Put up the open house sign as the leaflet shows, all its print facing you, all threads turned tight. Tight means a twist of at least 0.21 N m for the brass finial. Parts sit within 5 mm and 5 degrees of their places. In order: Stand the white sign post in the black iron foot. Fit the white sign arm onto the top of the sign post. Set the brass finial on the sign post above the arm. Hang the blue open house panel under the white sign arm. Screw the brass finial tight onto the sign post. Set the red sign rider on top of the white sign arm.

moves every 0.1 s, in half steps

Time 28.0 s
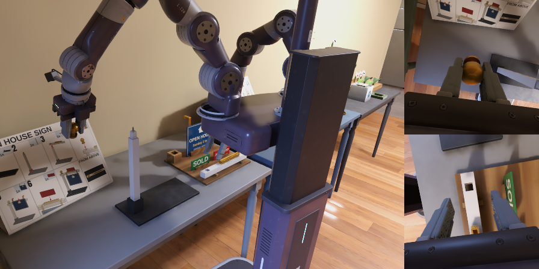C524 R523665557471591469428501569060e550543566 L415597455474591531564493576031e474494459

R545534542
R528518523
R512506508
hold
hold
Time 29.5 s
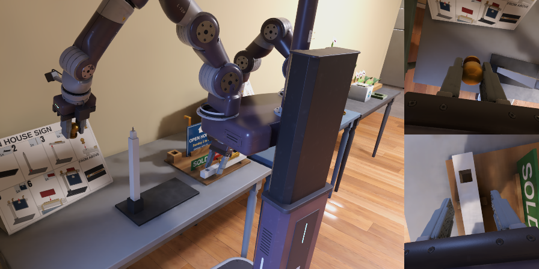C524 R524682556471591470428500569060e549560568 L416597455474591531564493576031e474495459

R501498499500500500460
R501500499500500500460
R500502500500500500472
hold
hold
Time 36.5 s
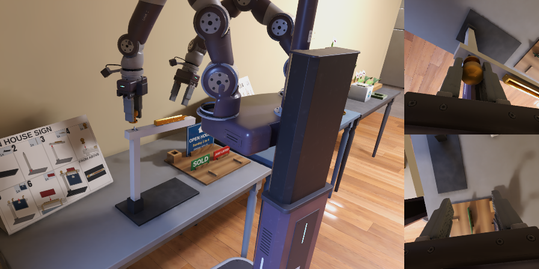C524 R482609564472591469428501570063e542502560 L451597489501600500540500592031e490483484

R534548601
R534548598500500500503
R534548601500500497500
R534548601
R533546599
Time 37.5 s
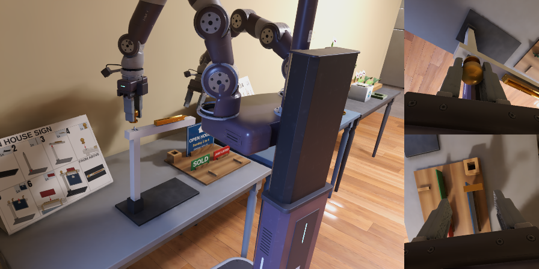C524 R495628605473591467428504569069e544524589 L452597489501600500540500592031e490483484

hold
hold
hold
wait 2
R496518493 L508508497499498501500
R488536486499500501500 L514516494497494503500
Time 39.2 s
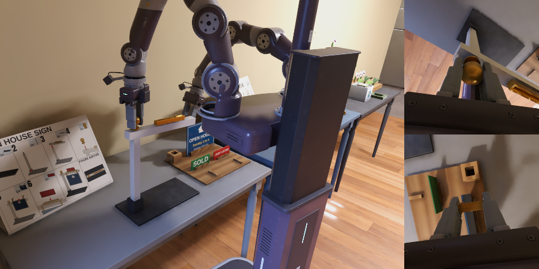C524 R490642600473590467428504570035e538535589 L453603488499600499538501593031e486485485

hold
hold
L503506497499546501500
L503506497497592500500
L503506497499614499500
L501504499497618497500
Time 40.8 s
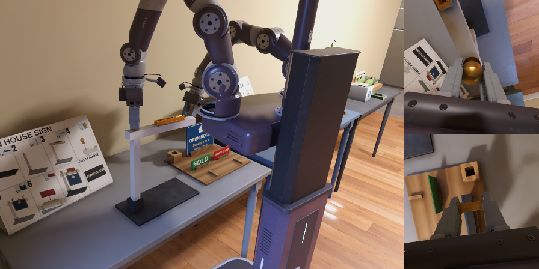C524 R490642600473590467428504570035e538535589 L452603488499600499515499401031e486485484

L503504500499618499500
L503504500499618499500
L504504501499618499500
L504504501499616499500
L504504501499616499500
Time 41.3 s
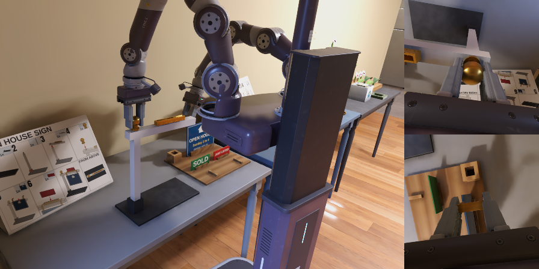C524 R490642600473590467428504570035e538535589 L452603488499600499422498437031e486485485

L503504500499618499500
L503504500499618499500
L504504498499616499500
L504504498499616499500
L504504498499618499500
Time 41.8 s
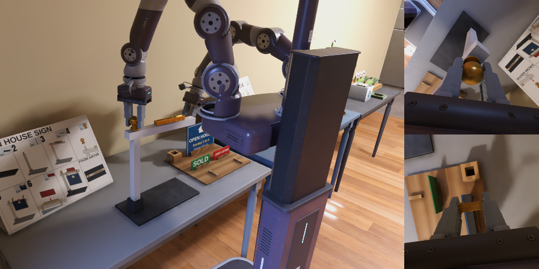C524 R490642600473590467428504570035e538535589 L453603488499600499406499535031e486485485

L504504498499618499500
L504504498499616499500
L503504497499616499500
L503504497499608499500
L503504497499570499500
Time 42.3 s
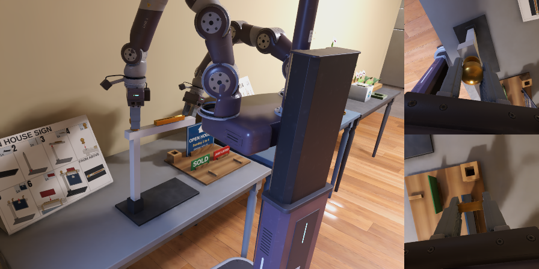C524 R490642600473590467428504570035e538535589 L453603488499600499481501598031e486485485

hold
hold
hold
L503504500500454500519
L503504500501408501500
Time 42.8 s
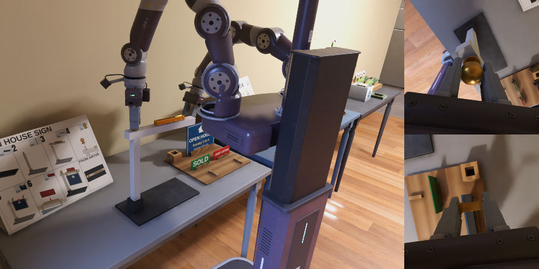C524 R490642600473590467428504570035e538535589 L453604488499600499482501598048e486485485

L503502500501386501500
L501498499501386501500
L500496500501384501500
L500498500501384501500
L500498500501384501500
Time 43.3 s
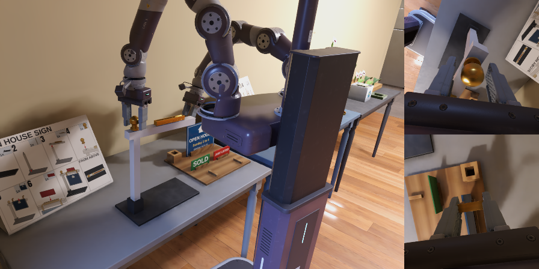C524 R490642600473590467428504570035e538535589 L453604488499600499406499535050e486485485

L500498500501384501500
L501498499501384501500
L501500499501386501500
L501500499501384501500
L501498499501384501500
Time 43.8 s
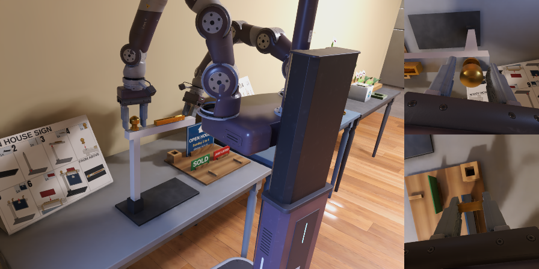C524 R490642600473590467428504570035e538535589 L452604488499600499423498436050e486486485

L501498499501384501500
L501498499501386501500
L503498497501386501500
L503498497501384501500
L503498500501384501500
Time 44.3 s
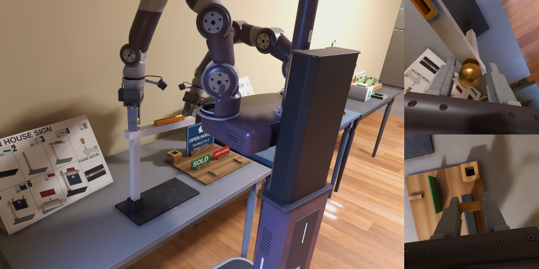C524 R490642600473590467428504570035e538535589 L452604487499600498516499401050e486486484

L503498500503384503500
L504500498503384503500
L504500498501384501500
L504498498501384501500
L503498500501384501500
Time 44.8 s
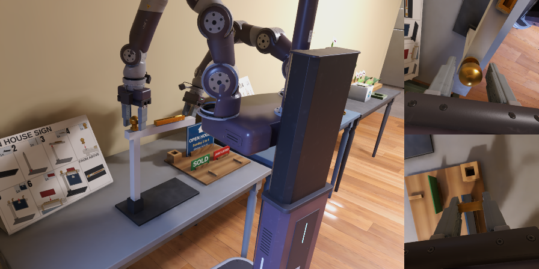C524 R490642600473590467428504570035e538535589 L452604487499600499593500464050e487486484

L503498500501384501500
L503498500501384501500
L503498500501386501500
L504498501501386501500
L504498501500388503500
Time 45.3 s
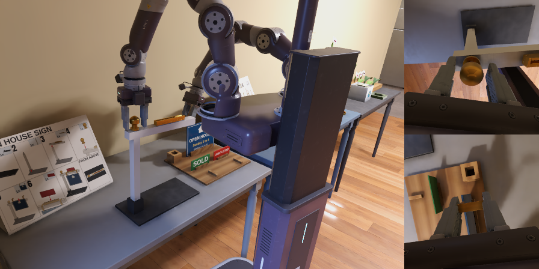C524 R490642600473590467428504570035e538535589 L453604487500600499578501562050e487486484

L503500500500400503460
L503500500501440501460
L501498499500486500460
L501498499500544500490
L500498500500590500490
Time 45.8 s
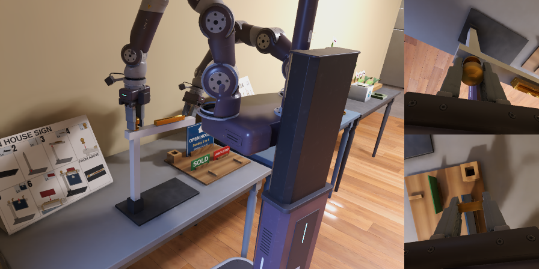C524 R490642600473590467428504570035e538535589 L453604487499600499553502585031e487486484

L501498499499612499490
L501498499499616499500
L501498499499616499500
L503498500499616499500e494498500
L503498500499616499500
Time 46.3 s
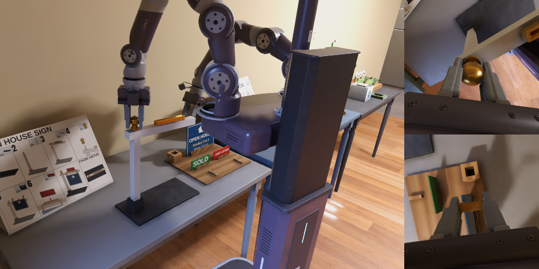C524 R490642600473591467428504570035e538535589 L452604487499600499600501499031e487486484

L503498500499616499500
L503498500499616499500
L501498501499616499500
L503498503497616497500
L503498503497616497500
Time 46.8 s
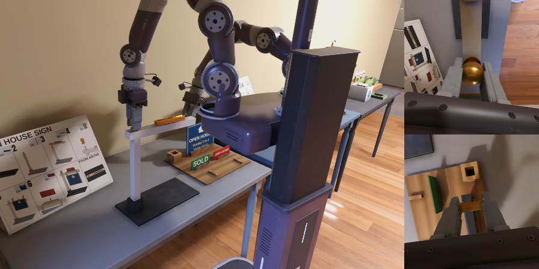C524 R490642600473591467428504569035e538535589 L452604487499600499549500413031e486486484

L504498501499616499500
L504498501499616499500
L504498501499616499500
L504498501497616497500
L503498500497614497500
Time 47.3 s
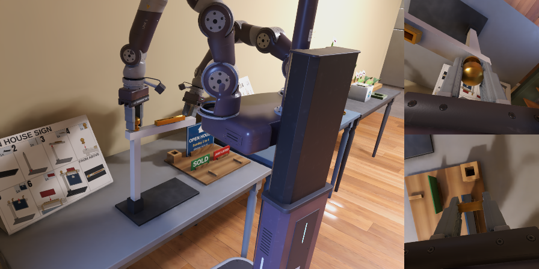C524 R490642600473590467428504569035e538535589 L452604488499600499449498414031e486486485

L503498500499616499500
L503496500499616499500
L504496501499616499500
L504496501499616499500
L504496498499616499500
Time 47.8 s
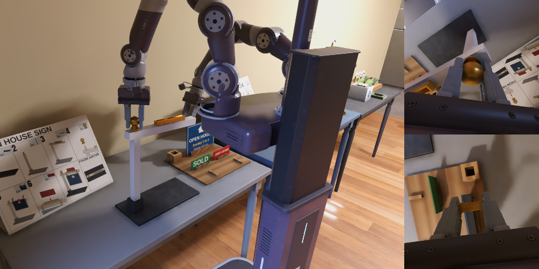C524 R490642600473591467428504570035e538535589 L452604488499600498400499501031e487486485

L504496498499614499500
L504496498499616499500
L503496500499616499500
L504496498499616499500
L504496498499612499500
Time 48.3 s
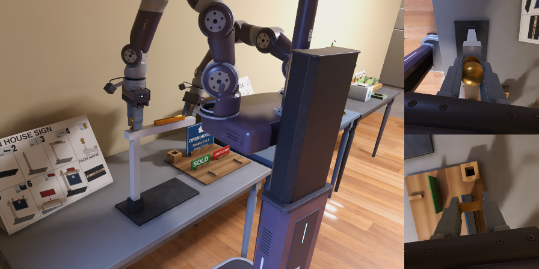C524 R490642600473590467428504570035e538535589 L453604488499600499450500586031e487486485

L504496498499602499500
L501496499499564499500
L501496499500526500500
hold
L503496500500500500500
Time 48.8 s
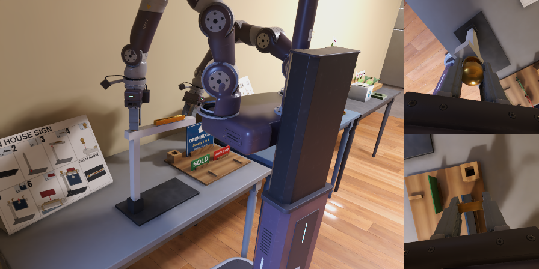C524 R490642600473590467428504570035e538535589 L453604488499600499497501600031e487486484

hold
L503496500500492500519
L503496500500454500500
L501496501501412501500
L501498501501390501500
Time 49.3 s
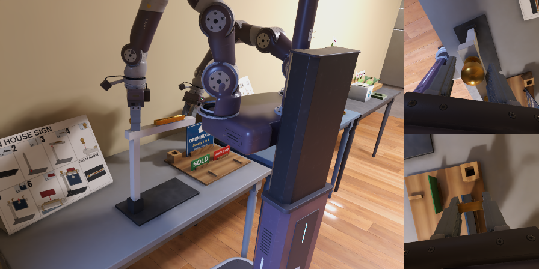C524 R490642600473590467428504569035e538535589 L453604488499600499465501594050e487486485

L501500501501384501500
Re501502499 L501500501501384501500e493498502
L501498499501384501500
L501498499501384501500
L500498500501384501500
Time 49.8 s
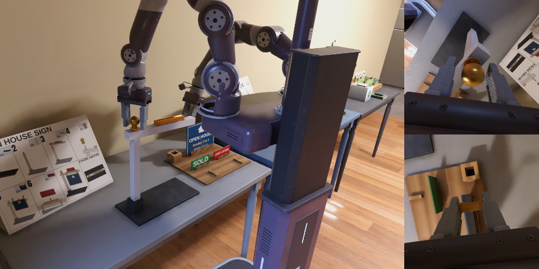C524 R490642600473590467428504570035e538535589 L452604488499600499401499517050e486486485

L500498500501386501500
L501498499501384501500
L503498497501384501500
L501498499501386501500
L501498499501384501500
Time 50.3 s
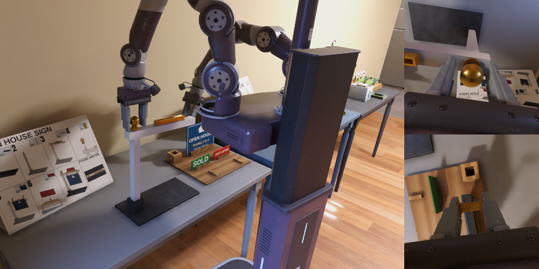C524 R490642600473590467428504570035e538535589 L452604488499600499435498424050e486486485

L501498499501384501500
L501498499501384501500
L501500499501386501500
L503500497503386503500
L503498497503384503500
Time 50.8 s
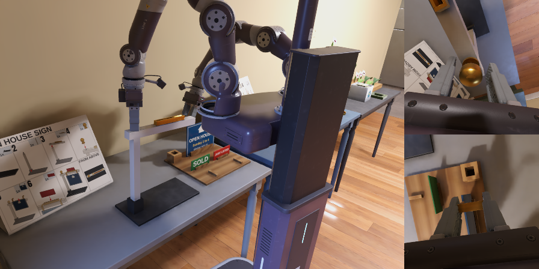C524 R490642600473590467428504570035e538535589 L452604487499600499533499406050e486486484

L504498498501384501500
L503498500501384501500
L503498500501386501500
L504498498501384501500
L506498500501384501500
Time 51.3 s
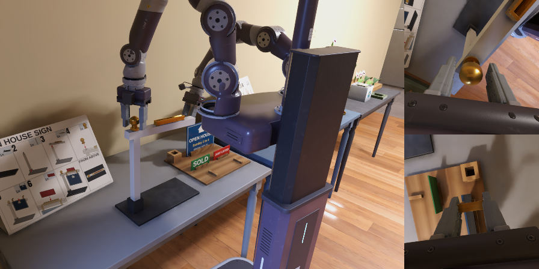C524 R490642600473590467428504570035e538535589 L452604487499600499598501481050e487486484

L504498501501384501500
L503498500501384501500
L503498500501386501500
L503498500500386503500
L501498501500394503460
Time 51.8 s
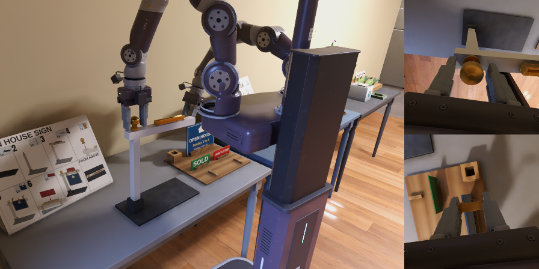C524 R490642600473590467428504570035e538535589 L453604487499600499566501575050e487486484

L501498501501434501460
L503498500500486500460
L503498500500544500490
L501498499499590499490
L501498499499612499490
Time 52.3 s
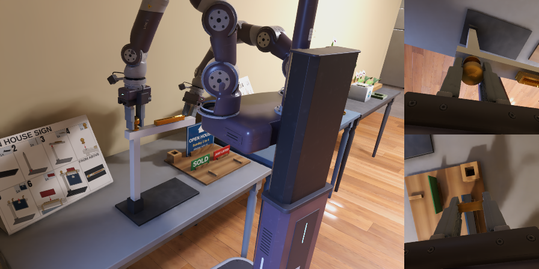C524 R490642600473590467428504570035e538535589 L453604487499600499568502573031e488486484

L501498499499616499500
L501498499499616499500
L501498499499616499500
L503498500499616499500
L503498500499616499500
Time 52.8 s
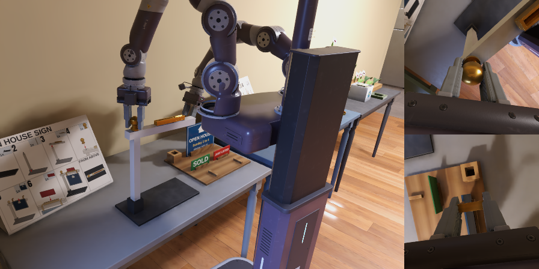C524 R490642600473590467428504570035e538535589 L452604487499600499598501478031e487486484

L503498500499616499500
L503498500499616499500
L501498501497616497500
L501498501497616497500
L503498500497616497500
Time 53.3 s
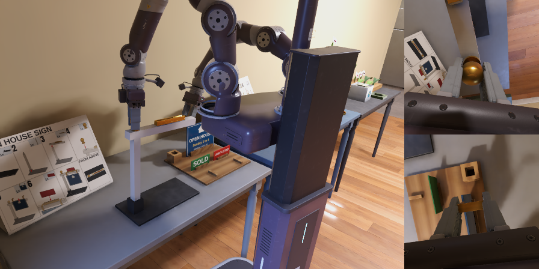C524 R490642600473590467428504570035e538535589 L452604487499600499530499405031e487486484

L504498501497616497500
L504498501499616499500
L504498501499616499500
L503498500499616499500
L503498500499614499500
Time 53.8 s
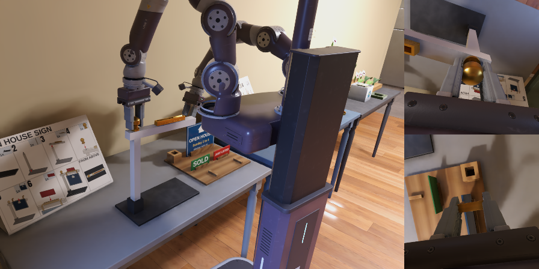C524 R490642600473590467428504569035e538535589 L452604488499600499433498426031e487486484

L503498500499616499500
L504498501499616499500
L504498501499616499500
L504498501499616499500
L504498498499616499500
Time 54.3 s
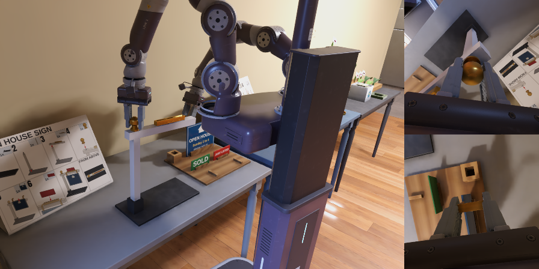C524 R490642600473590467428504570035e538535589 L452604488499600499402499521031e487486485

L504498498499616499500
L504498498499616499500
L504498498499614499500
L504498498499612499500
L503498497499604499500
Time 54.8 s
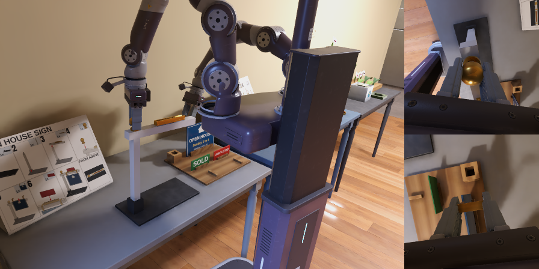C524 R490642600473590467428504570035e538535589 L453604488499600499468501595031e487486484

L501498499499566499500
hold
L503498500500504500500
hold
hold
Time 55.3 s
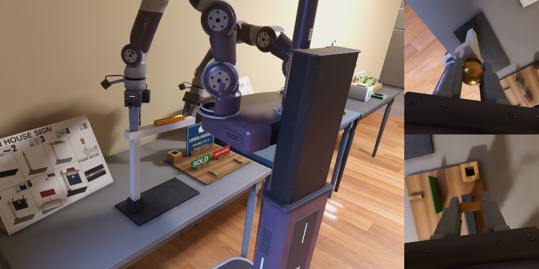C524 R490642600473590467428504570035e538535589 L453604488499600499497501600031e487486484

L503498500500454500520
L501498501501408501500
L501498501501386501500
L500498500501384501500
L500498500501384501500
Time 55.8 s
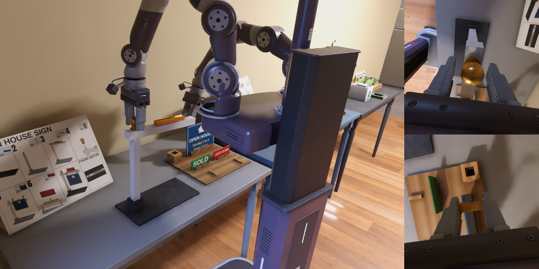C524 R490642600473590467428504570035e538535589 L453604488499600499424500564051e487486485

L500498500501384501500
L500498500501384501500
L501498499501384501500
L501498499501384501500
L501498499501386501500
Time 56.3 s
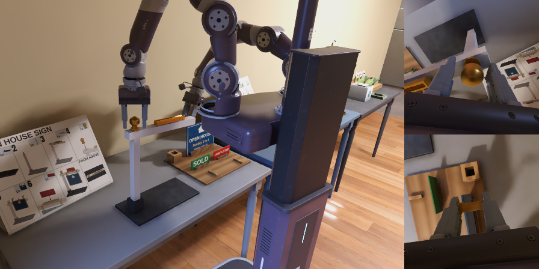C524 R490642600473590467428504570035e538535589 L452604488499600499406499466051e487486484

L501498499501386501500
L501498499501384501500
L501498499501384501500
L501498499501384501500
L501498499501384501500
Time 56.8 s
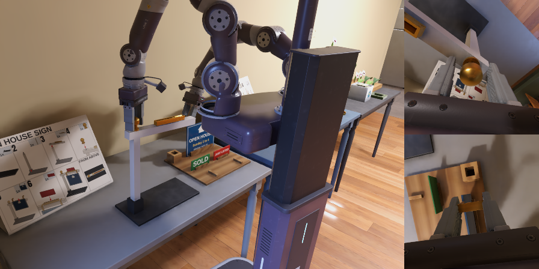C524 R490642600473590467428504570035e538535589 L452604488499600499482498402051e488486484

L503498497501384501500
L504500498501386501500
L504500498501384501500
L503498500501384501500
L503498500503384503500
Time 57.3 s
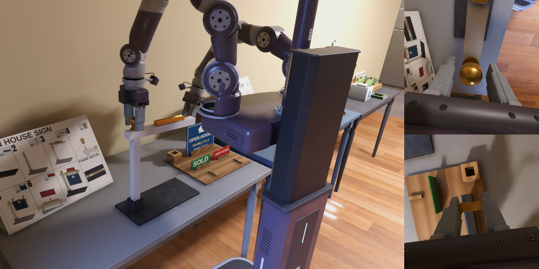C524 R490642600473590467428504570035e538535589 L452604487499600499576500435051e488487484

L504498498503386503500
L504498498501384501500
L503498500501384501500
L503498500501384501500
L503498500501384501500
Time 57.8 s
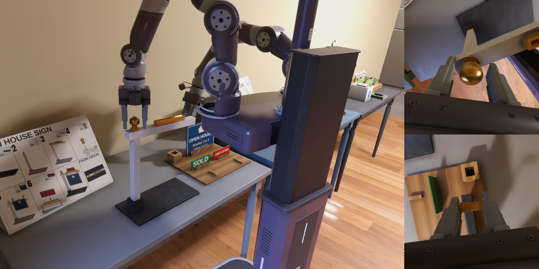C524 R490642600473590467428504570035e538535589 L453604487499600499595501533051e488487484

L503498500501384501500
L504498501501386501500
L504498501501394501460
L503498500500434500460
L503498500499484501460
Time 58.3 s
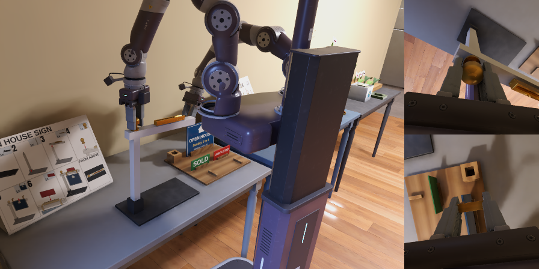C524 R490642600473590467428504570035e538535589 L453604488499600499542501591031e489487484

L501500499499546501490
L501498499499590499490
L501498499499612499490
L501498499497618500500
L501498499499616499500
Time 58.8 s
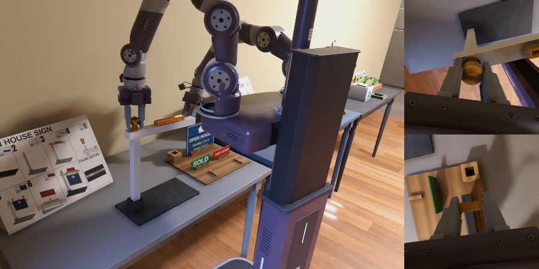C524 R490642600473590467428504570035e538535589 L453604487499600499596501529031e488487484

L501498499499616499500
L503498500499616499500
L503498500499616499500
L503498500499616499500
L501498501499616499500
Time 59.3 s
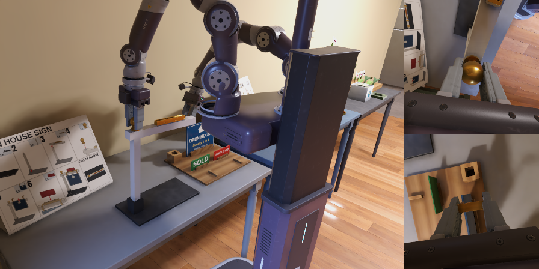C524 R490642600473590467428504570035e538535589 L452604487499600499573500432031e488487484

L501498501499616499500
L501498501499616499500
L504498501499614499500
L504498501499616499500
L503498503499616499500
